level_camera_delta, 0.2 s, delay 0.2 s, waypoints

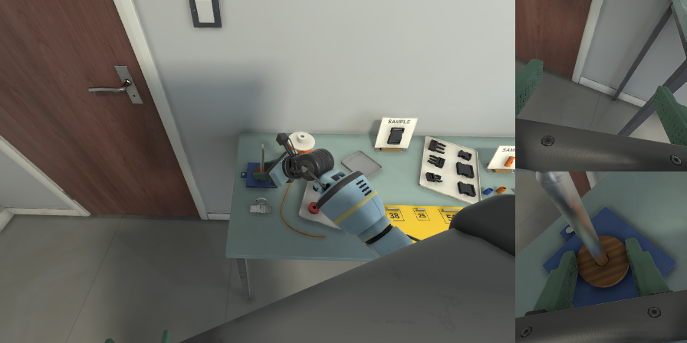R 17 563 471, -61 65 45, 60 0 80, 48. L -249 589 27, -9 29 95, 99 -9 12, 110. Base. Head -20 50. Camera 1325, 0 77 64, 100 0 0

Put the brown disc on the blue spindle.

R500504500500500501490 L500500500500500500500 B500500500
